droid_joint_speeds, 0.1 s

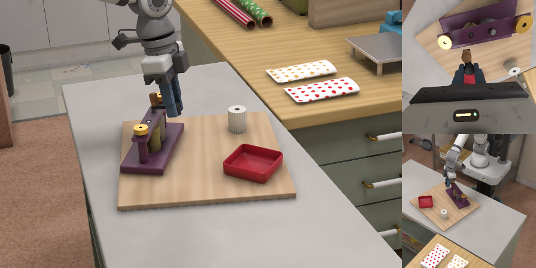R joints -7 19 98 -8 57 46, 599 38 137, 12 -10 -99, 59 81 -1, 22. Torso joints 416. Camera 299 -1129 708, 26 85 -47, 95 -31 -4

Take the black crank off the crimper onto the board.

[0.25, 0.13, 0.18, -0.35, -0.51, 0.28, 0.99, 0.000]
